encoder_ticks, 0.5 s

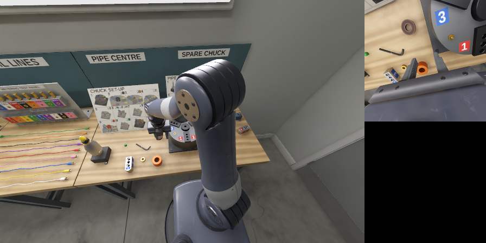R joints -34 29 97 -1 54 33, 396 227 119, 0 -1 -100, 3 -100 1, 44. Torso joints 538. Base. Head -5 50. Camera 17 147 699, 64 -6 -77, -9 -100 0
1659,2383,3148,2042,2667,2419,44,538,0,0,2048,1990,2618

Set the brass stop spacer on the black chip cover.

1479,2489,3112,2049,2596,2595,44,538,0,0,2048,1990,2618
